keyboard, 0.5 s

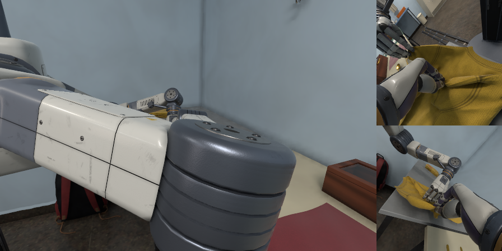R -37 263 630, -8 88 47, -14 -47 87, 0, tips 14 41 125, 23 50 126, 5 52 125, -13 47 122, -28 49 109. L -75 339 749, 0 100 1, -4 -1 100, 0, tips 16 -40 125, 22 -52 126, 4 -49 125, -13 -47 121, -28 -49 109. Camera 1142, 0 31 95, 100 0 0

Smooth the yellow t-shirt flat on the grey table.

L> a1 e1 thumb -3 37 13 index 3 -29 9 middle 0 -22 5 ring -1 -14 0 little -1 -17 1
